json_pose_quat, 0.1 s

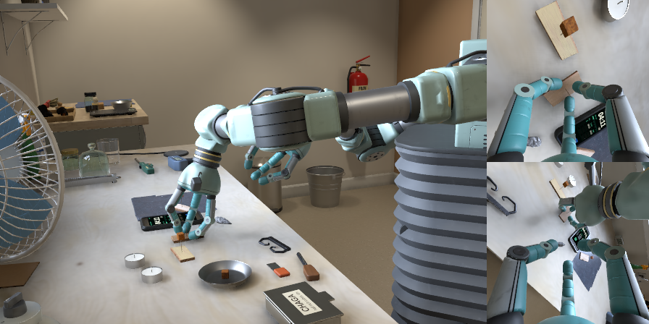R 516 189 122, 55 61 -57, 84 -37 41, 37, tips 0 -27 147, 23 13 146, -23 13 146. L 617 340 21, 20 30 -93, 52 77 36, 22, tips 0 17 144, 19 -8 145, -19 -7 144. Camera 17 1154 407, 47 -85 -23, -88 -47 -4
{"right": {"position": [0.516, 0.189, 0.122], "rotation": [0.072, -0.689, -0.559, -0.457], "gripper": 0.037, "thumb": [0.000, -0.027, 0.147], "index": [0.023, 0.013, 0.146], "middle": [-0.023, 0.013, 0.146]}, "left": {"position": [0.617, 0.340, 0.021], "rotation": [0.054, 0.287, 0.940, 0.177], "gripper": 0.022, "thumb": [0.000, 0.017, 0.144], "index": [0.019, -0.008, 0.145], "middle": [-0.019, -0.007, 0.144]}}

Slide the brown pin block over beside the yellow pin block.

{"right": {"rotation": [0.073, -0.689, -0.558, -0.457], "thumb": [0.000, -0.026, 0.147]}, "left": {"position": [0.617, 0.340, 0.020], "gripper": 0.008, "thumb": [0.000, 0.017, 0.143], "index": [0.012, -0.006, 0.142], "middle": [-0.012, -0.007, 0.143]}}
